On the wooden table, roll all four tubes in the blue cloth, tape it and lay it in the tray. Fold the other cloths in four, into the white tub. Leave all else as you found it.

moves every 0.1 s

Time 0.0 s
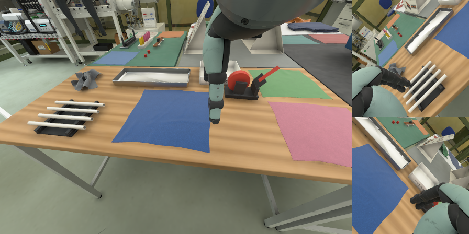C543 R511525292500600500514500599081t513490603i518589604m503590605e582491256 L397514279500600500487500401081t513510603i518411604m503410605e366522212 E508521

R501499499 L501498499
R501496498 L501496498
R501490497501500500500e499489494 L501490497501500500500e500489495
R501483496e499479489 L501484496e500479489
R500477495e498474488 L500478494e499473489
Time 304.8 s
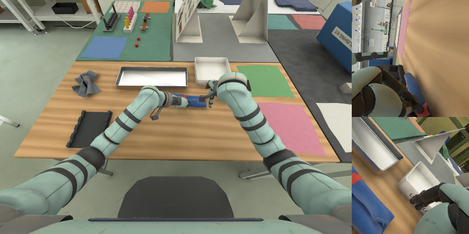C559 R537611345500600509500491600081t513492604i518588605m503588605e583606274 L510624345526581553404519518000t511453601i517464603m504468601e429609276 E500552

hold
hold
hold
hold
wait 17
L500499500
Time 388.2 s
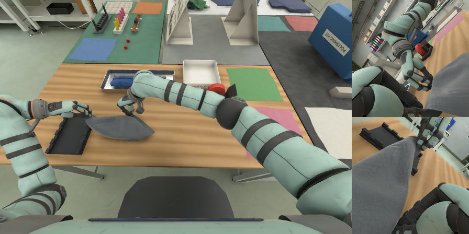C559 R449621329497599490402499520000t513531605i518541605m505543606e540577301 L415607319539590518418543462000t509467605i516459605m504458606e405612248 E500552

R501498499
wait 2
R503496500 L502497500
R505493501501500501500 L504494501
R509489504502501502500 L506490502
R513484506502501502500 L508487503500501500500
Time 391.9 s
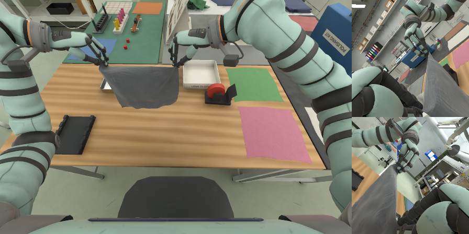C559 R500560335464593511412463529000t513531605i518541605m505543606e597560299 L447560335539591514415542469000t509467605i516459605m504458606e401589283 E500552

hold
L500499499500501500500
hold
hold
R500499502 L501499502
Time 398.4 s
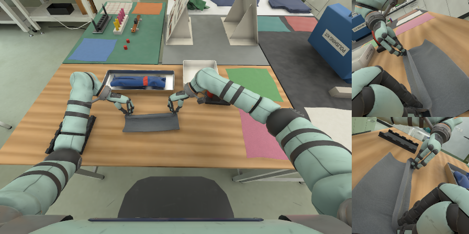C559 R498625335486594468403493521000t512533605i518541605m504542605e580584296 L446625333517594469403510478000t509467605i517459605m504457606e412605273 E500552

R501498501t501495499i500510500m499511500 L499498501t504506499i501489501m499489500
R501497501t500489500i500514500m500514500 L499497501t504511500i501485501m499486500
Rt501486500i499515499m500514500 Lt503513500i500484500m500488499
R501497499t500491501i500510500m500507501 Lt501508500i500491499m500494499
Ri500504500m500502500 Lt500503500i500497499
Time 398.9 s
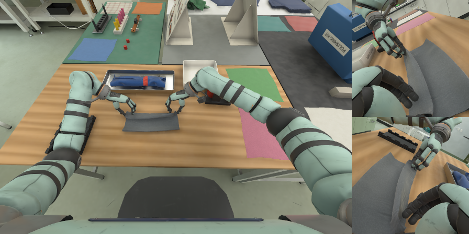C559 R498625335486594468403493521023t513522604i518557605m504558605e580584296 L446625333517594469403510478023t513478604i517443605m503443605e411604274 E500552

R501498499
R501499499t500501500i500499500m500499500
hold
L500498500
R501497500 L499497501
R502495502 L498495502
R504491504 L495491504
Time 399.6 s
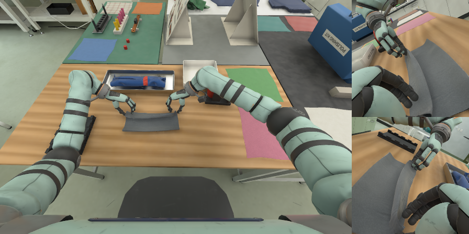C559 R499624336486594468403493521022t513522605i518557605m504557605e580583297 L445624334517594469403510478023t513478604i518443605m503443605e411604275 E500552

R506488505501500500500 L493488506
R506485504504500500500 L491485505504498500500
R507482501507500500500 L489482503507495500500
R507480498509500500500 L488480500509494500500e497503494
R507481496510500500500 L488481499510494500500
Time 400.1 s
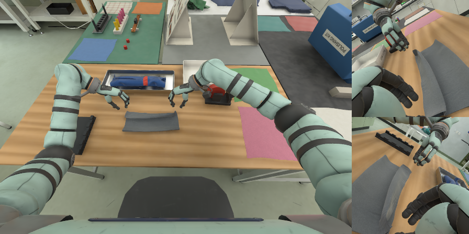C559 R502616338486596477403491520022t513522605i518557605m504557605e585579297 L439616337519596479404513473023t513478604i518443605m503443605e408602274 E500552

R507482495509500500500 L489483499510494500500
R507484496508500500500 L491484500509494500500
R505487497507500500500 L492486500507495501500
R504489498505500500500 L494489499506496501500
R503492498503500500500 L496492499504498500500
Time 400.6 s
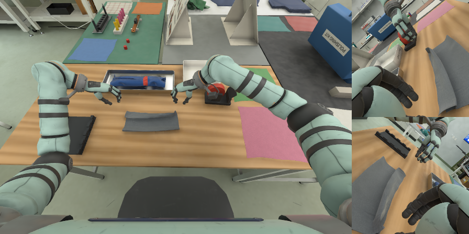C559 R505609337487599492403488519022t513522605i518557605m504557605e592577295 L434609338519598496408517466023t513478604i518443605m503443605e406604270 E500552

R502495498502500500500 L498495499502499500500
L500497499501499500500
hold
hold
R500499499500502500500t500497500i500503500m500503500 L501499499500499500500t500503500i500497500m500497500
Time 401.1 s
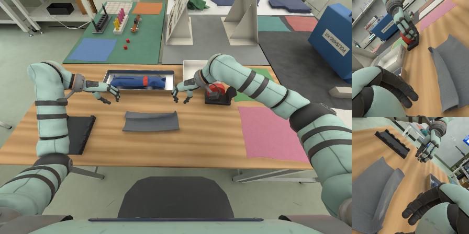C559 R505608337487599493403488519022t513522605i518557605m504557605e593576295 L433608338519598499408518465023t513478604i518443605m503443605e406604270 E500552

R499500498500505500500t500493500i500507500m500507500 L502500498499496501500t500506500i500495500m500494500
R499501497500509499500 L504501497499492502500
R498502497500512499500 L505502497498489502500e510509495
R497502497500516499500 L506503496498487503500
R496503497500518498500 L507503496498485503500
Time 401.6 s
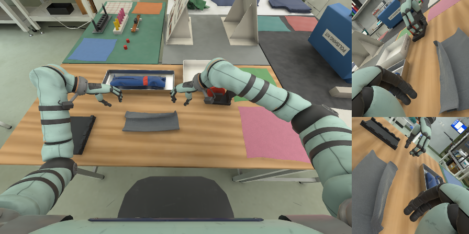C559 R504609336487599496408490538035t513516605i518563605m504563605e594577294 L435609337516599499415513450034t513484604i518438605m503437605e409608267 E500552

R496503497500519498500e497505499 L508504496497484503500
R496503497499519498500e495507499 L508505496497483503500
R496504496499519498500e493507500 L507504496498484504500
R496504496500519498500e492507500 L507504496498484504500
R496503497500519498500e490507501 L508504496497484503500
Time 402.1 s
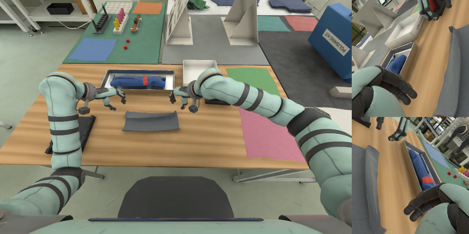C559 R502612335490600499427494568036t513515605i518564605m504564605e592580294 L439613335510599498434506425034t513484604i518438605m503437605e415613261 E500552

R496503497499518498500e487508502 L508504496497484503500
R496504497499518497500 L507504496497484503500
R496504496500519497500 L507504496497484503500e514506496
R496503496500519498500 L507504496498484504500
R496504497499519498500 L508505496498484504500
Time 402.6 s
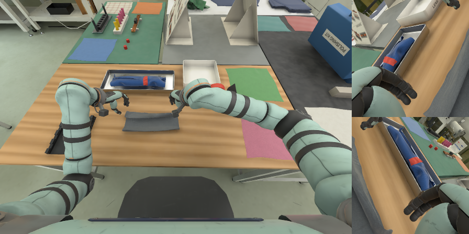C559 R500615334494600500456497590036t513515605i518564605m504564605e584584295 L443616333505600495461498408034t513484604i518438605m503437605e422616258 E500552

R496504497500519498500 L508504496497484503500
R496503497500519498500 L507504496497484503500e506501499
R496503497500517498500 L506504497497485504500e499499500
R496503497500515498500 L506503497498487503500e501500501
R497502497499513498500 L505502497498489502500e503501501
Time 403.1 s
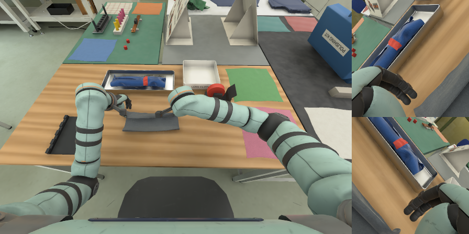C559 R497618333498600501488499599036t513515605i518564605m504564605e573589295 L446619332501600491490491401034t513484604i518438605m503437605e425617257 E500552

R498501498499510498500 L504502497499492502500e502500502
R499500499500507499500 L503501498499495502500e501500501
R500500498500504500500 L502500498499497501500
R500499498500502500500
L501498499
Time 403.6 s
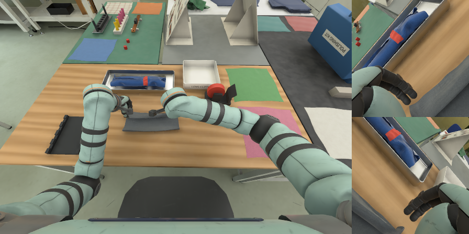C559 R497619333500600500501500600036t513515605i518564605m504564605e569591295 L447620331500599489499489401034t513484604i518438605m503437605e426618257 E500552

hold
hold
R501501499 L500501499
R501504499 L501503499
R501509499 L501507499
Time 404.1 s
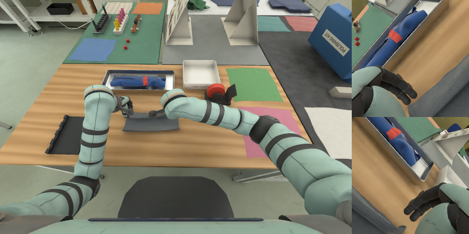C559 R497620333500600500500500600036t513515605i518564605m504564605e569591294 L448621331500599489499489401034t513484604i518438605m503437605e425618257 E500552

R501512499 L500511500
R501512499 L500511500
R501510499 L500509499
R501506500 L500505499
R501503500 L501502499
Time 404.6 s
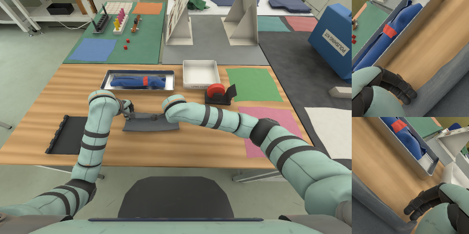C559 R497626333500600500500500600036t513515605i518564605m504564605e570593293 L447627332500599489499489401034t513484604i518438605m503437605e423618254 E500552

hold
R500499499
Li500499501
L500499499500499500500m500500501
hold
L500500499500500500500
hold
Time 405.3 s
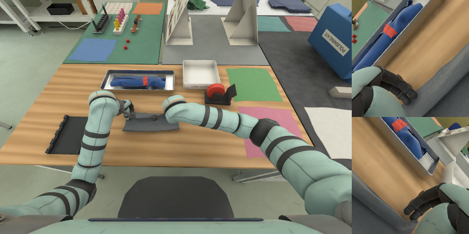C558 R497627333500600500500500600036t513515605i518564605m504564605e569593293 L447627332500599490500490401034t513484604i518438606m503437605e423618254 E500552

hold
L500501499503500500500i500498500
L500501498506500500500
L500501498504500500500
hold
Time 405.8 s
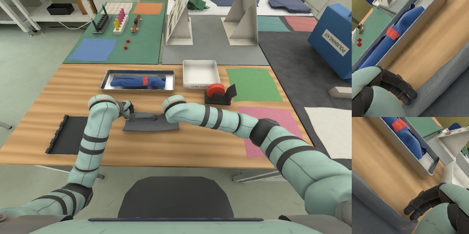C558 R497627333500600500500500600036t513515605i518564605m504564605e569593293 L447627332500600496500496400034t513484604i518438605m503438605e421618251 E500552

hold
Rt500504500i500497500m500497500 L500500500t500497500i500502500m500503500
Rt500506500i500495500m500495500 L500500501t500495500i500505500m500505500
Rt500506500m500495500 L500499502t500495500i500505500m500505500
Rt500505500i500495500m500495500 L500499502t500496500i500505500m500505500
Rt500505500i500495500m500495500 L501499501499500500500t500496500i500505500m500505500
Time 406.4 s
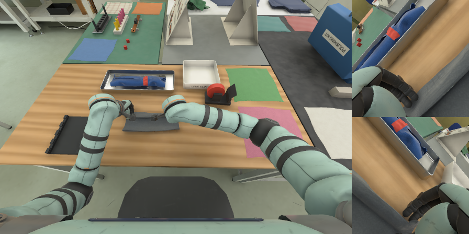C559 R497627333500600500500500600025t513521605i518559605m504558605e569593293 L447627333500600496500496400024t513479604i518443605m503443605e421618252 E500552

Rt500504500i500495500m500495500 L501499501t500496500i500505500m500505500
R500499500t500504500i500495500m500495500 L500499501t500496500i500505500m500505500
Rt500504500i500495500m500495500 L500499501t500496500i500505500m500505500
Rt500505500i500495500m500495500 L500499502499500500500t500496500i500505500m500505500
R501498499t500505500i500495500m500495500 L500498502t500496500i500505500m500505500
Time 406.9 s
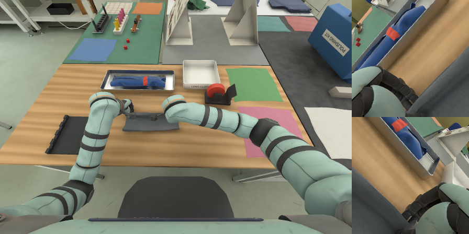C559 R497627333500600500501500600011t513527605i518551605m504551606e569593293 L447627334500600494500494400011t513474604i518450605m503451605e421618254 E500552

R501498500t500505500i500495500m500495500 L501498501t500495500i500505500m500505500
Rt500505500i500495500m500494500 L501498501t500495500i500505500m500505500
Rt500505500i500495500m500494500 L500498502t500495500i500506500m500505500
Rt500505500i500494500m500494500 L500499501499500500500t500493500i500507499m500506500
Rt500506500i500494499m500494499 L500499500t500498499i500508498m500507499
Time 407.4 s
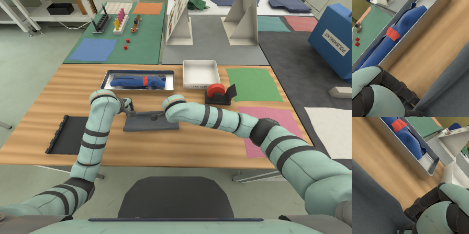C559 R497627333500600500500500600000t513532605i518545606m504544606e570593293 L448627335500600493499493400005t513472606i518454607m503456606e422617255 E500552

Rt500508499i500493498m500494499 Lt500492498i500507498m500504498
Rt500509497i499495498m500496498 Lt501483495i499511496m501506497
Rt501517494i498490496m500493496 Lt501477492i498512495m501507496
Rt502526490i497484493m501489494 Lt502476491i498513494m501508496
Rt502527490i498483493 Lt501476491m501509496
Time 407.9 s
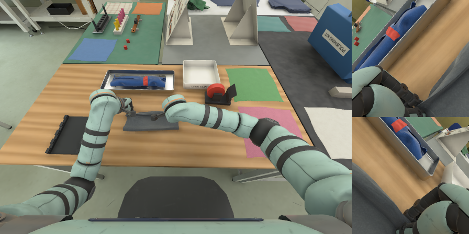C559 R497627334500600500500500600000t513532606i518543606m503543607e569593293 L447627335500600493500493400000t514470605i520459605m503459606e422617256 E500552

Li496513494m501508496
hold
L500498499t502477490i498515493
R500496499 L501496499t501476490m500509495
R500492499t502527490 L501493499
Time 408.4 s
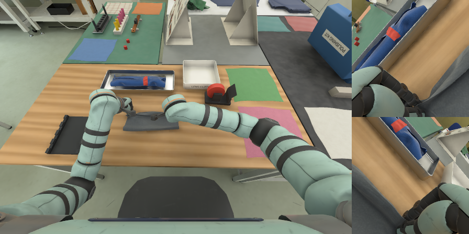C559 R497626333500600500501500600000t513533606i518543606m503542607e569593293 L448626335500600493500493400000t514469605i519459605m503460606e422617256 E500552

R500488498 L500488498
R501485497e500495504 L500485497
R501486497m501489494 L500486497
R501489498 L501489498
R500492499 L501492498
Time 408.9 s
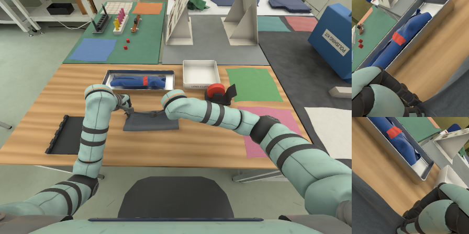C559 R497620333500600500500500600000t513533606i518543606m504543607e569591294 L448621334500600493500493400000t513468605i519459605m502461605e424617258 E500552

R500495499 L500494499
hold
hold
hold
R501494499 L501495498
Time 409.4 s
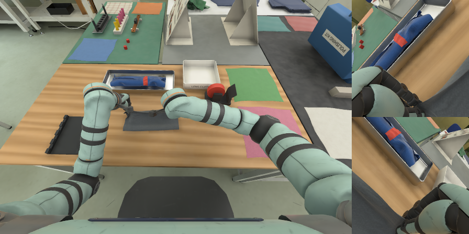C559 R497619333500600500501500600000t513533606i518543606m504543608e569591295 L447619334500600493500493400000t513468605i519459605m502461605e425617258 E500552

R501489498 L501489497501500500500
R501481497 L500480496
R501473497499500500500 L500473495501500500500e502495514
R501467497498500500500 L500466496502500501500e499492519
R501463497498500500500 L500462496502500501500e502489523
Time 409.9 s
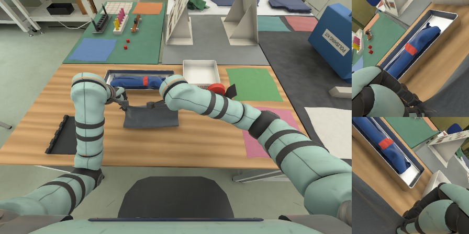C559 R497606332500600498500502600000t513533606i518543606m504543608e567588297 L447606332500600496500496400000t513468605i519459605m502461605e427615264 E500552

R501461499e497474516 L501461497501500500500e498486528
R501461502e503459522 L500460500501500500500e468473533
R500461504e506450523 L500460504502500500500e441457535
R500461506501500500500e504454517 L499461506e441447532
R500462510502500500500e501463511 L498463509501500500500e458448527
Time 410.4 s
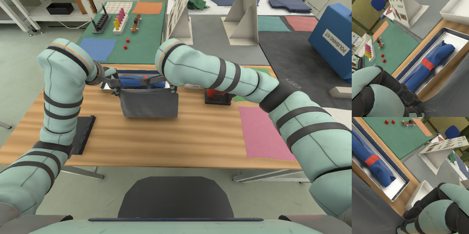C559 R497585334500600499500501600000t513533606i518543606m504543608e568567307 L448585335499600499500499400000t513468605i519459605m502461605e408597281 E500552

R501465515e500467508 L500465514e475454523
R502473523501500500500 L501471523501500499500e492467520
R502481530 L501480530e503478518
R502489532 L501489532e507486514
R501496531 L500495532e512494512
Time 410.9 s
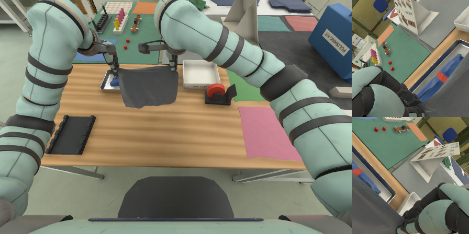C559 R497574349500600499500501600000t513533606i518543606m504543608e565558309 L447574349500600499500499400000t513468605i519459605m502461605e402579291 E500552

R500499525 L500498526
R501499519 L501499519
R502499512 L501498513
R501499506 L500499507
R501499502 L501499502
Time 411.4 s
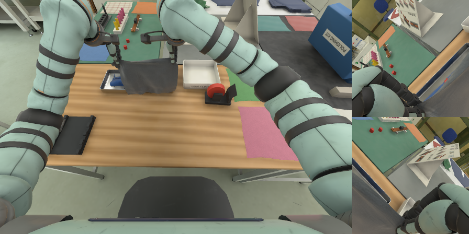C559 R497574358500600499500501600000t513533606i518543606m504543608e562558309 L447574358500600500500500400000t513468605i519459605m502461605e407578295 E500552

hold
hold
hold
hold
hold
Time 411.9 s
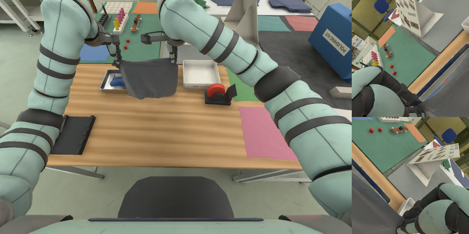C559 R497574358500600500500500600000t513533606i518543606m504543608e562559309 L448574358500600500500500400000t513468605i519459605m502461605e408578295 E500552

hold
hold
hold
hold
R501501496 L500501496
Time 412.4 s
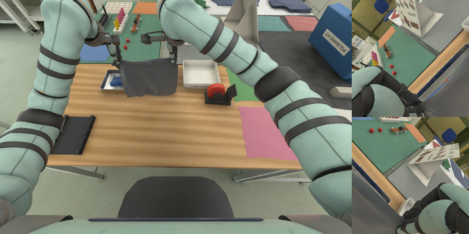C559 R497574358500600500500500600000t513533606i518543606m504543608e562559309 L448574358500600500500500400000t513468605i519459605m502461605e408578295 E500552

R501504493499500500500 L500504493
R502509488 L500509488498500500500
R502515482498500500500 L500514482497500500500
R502519478497500500500 L500519478497500500500e494515486
R501522476496500500500 L500521476497500500500e495517484
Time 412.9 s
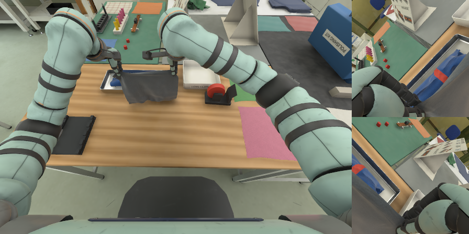C559 R498583349500600496500504600000t513533606i518543606m504543608e565563308 L447583350500600496499496400000t513468605i519459605m502461605e404583290 E500552

R501523475496500500500 L500522475496500500500e493515484
R501523475496500500500 L500523475496500500500e492514483
R501523475496500500500 L500523475496500500500e493514483
R502522475496500500500 L501523475495500500500e494514482
R502523475495500500500 L501523475495500500500e495514481
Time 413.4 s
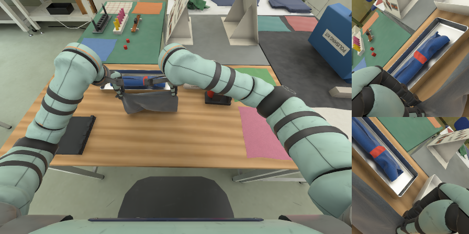C559 R498596336500599489500511599000t513533606i518543606m504543608e568571306 L447596336500599489499489401000t513468605i519459605m502461605e400591280 E500552

R501523475495500500500 L500523474496500501500e495514480
R501523475496500500500 L500523474496500501500e496515480
R501523475496500500500 L500523475496500500500
R501523475496500500500 L500523476496500500500
R501523475496500500500 L501523475496500500500
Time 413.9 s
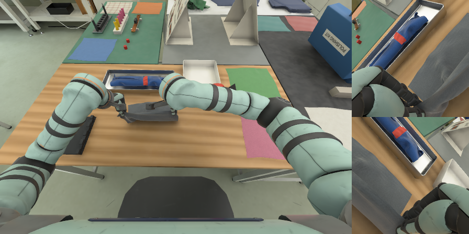C559 R498610322500598482500518598000t513533606i518543606m504543608e570579302 L447610323500598482499482402000t513468605i519459605m502461605e397599268 E500552

R501523475496500500500 L501523475496500500500
R501523475496500500500 L500523475496500500500e501514475
R501521477496500500500 L500521476496500500500e502513476
R501519478496500500500 L500519478496500500500e501509479
R501515481497500500500 L501515482496500500500e501506483
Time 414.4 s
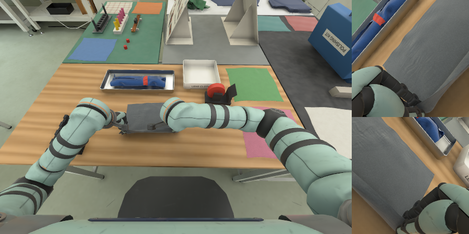C559 R498622310500597475501525597000t513533606i518543606m504543608e571586298 L447622310500597475500475403000t513468605i519459605m502461605e397606255 E500552

R501510486497500500500 L501510486
R501506490 L500506490498500500500
R501504493 L500503493
L500501497m502506497
hold
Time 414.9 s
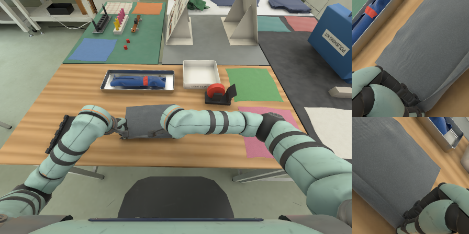C559 R498625306500596473500527596000t513533606i518543606m504543608e572589296 L447625306500596473500473404000t514468605i519459605m502461605e397607250 E500552

hold
hold
Rt502523491i498486494m500491494 Lt501480492i498512494m501505497
Rt500508496i500497498m500501497 Lt500492496i499501498m500495499
Rt499490499i499510499m500511499 Lt499507499i500488501m500485500
Rt499488499i497515500m500517501 Lt499512500i502485501m500480502
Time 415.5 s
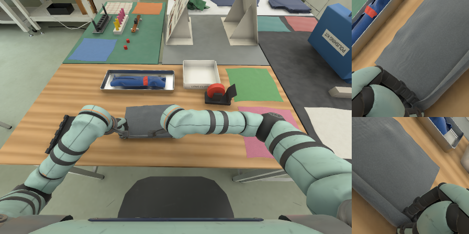C559 R498625306500596473500527596003t513532605i519547605m503547605e572589296 L447625306500596472500472404004t513469604i517452606m503452605e397607250 E500552

Rt499484498i498516499m500517500 L501498499t499515500i501484499m501484500
Rt500490499i499510500m500509499 Lt500509500i500491499m501492500
Rt500495500i499503500m500504500 Lt500503500i500497499m500498499
hold
R500498499i500499500
Rt500501500m500499500
R501497499 L501497499
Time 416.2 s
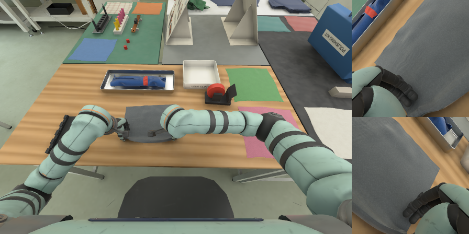C559 R498625306500596473500527596027t513519605i518559605m503559605e572589296 L447625306500596472500472404026t513480605i518441605m503441605e397607250 E500552

hold
hold
hold
L500498499
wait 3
R499495499 L501495500
R498491500501500500500 L502491501501500501500
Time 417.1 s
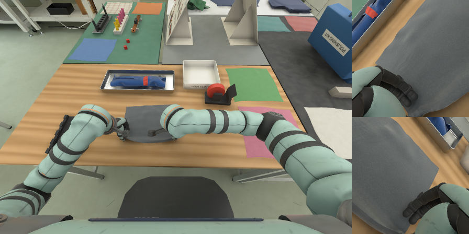C559 R497624306500596473500527596026t513520605i518559605m503559605e571588296 L447624306500596473500473404026t513480605i518441605m503441605e396607251 E500552

R497485502502500500500 L503485502503500500500
R496480504503500500500e493489508 L504480504504500500500
R495479511506500500500 L504479511506500500500
R496481519509500500500 L503482518508500500500e507500514
R499487522509500500500 L502486522509500500500e511504510
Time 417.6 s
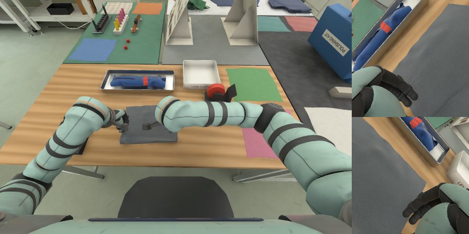C559 R495615312500598482500518598026t513520605i518559605m503558605e568582301 L449615312500598482500482402026t513480605i518441605m503441605e397604258 E500552

R501491522509500500500 L502491523509500500500
R501494518507500500500 L502494519507500500500
R501496514506500500500 L501495514506500500500
R500496509 L500496509504500500500
R500497505503500500500 L500497504503500500500
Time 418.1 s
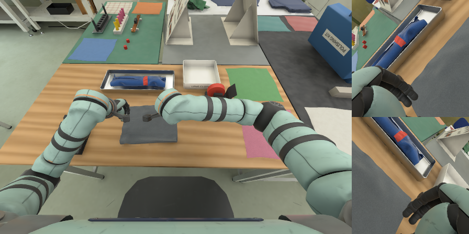C559 R495612322500600493500507600026t513520605i518559605m503558605e568582301 L449613322500600493500493400026t513480605i518441605m503441605e400605260 E500552

L501498501
hold
hold
R501501498 L501500498
R501503497 L500503497
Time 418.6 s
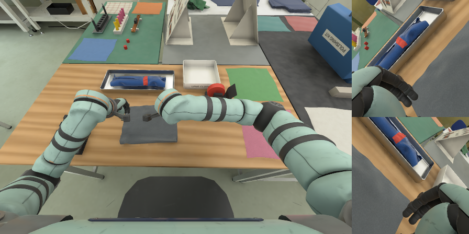C559 R495613323500600495500505600026t513520605i518559605m503558605e568582301 L449613323500600495500495400026t513480605i518441605m503441605e400606260 E500552

R500507496501500500500 L500507494501500500500
R499511494502500501500 L500511491502500500500
R498514493503500501500 L500514489503500500500
R498516493503500500500 L499516488503500500500
R499516494 L499517490502500500500
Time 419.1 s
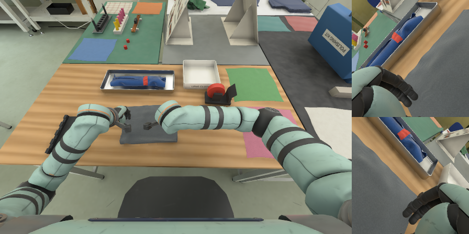C559 R494620320500600499501501600026t513520605i518559605m503558605e568587298 L448620318500600499500499400026t513480605i518441605m503441605e398608251 E500552

R500516495501500500500 L500516493
R500513497 L501513496501500500500
R501510499501500500500 L501510498
R501506499 L500506499
R501503499 L500503499
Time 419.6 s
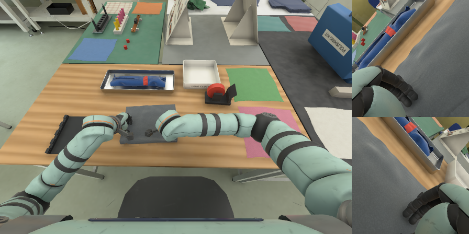C559 R494627319500600500501500600026t513520605i518559605m503558605e568590296 L448627317500600500500500400026t513480605i518441605m503441605e397608245 E500552

hold
hold
hold
hold
Rt500505500i500495500m500495500 L501500500t500494500i500504500m500504500
R500499500
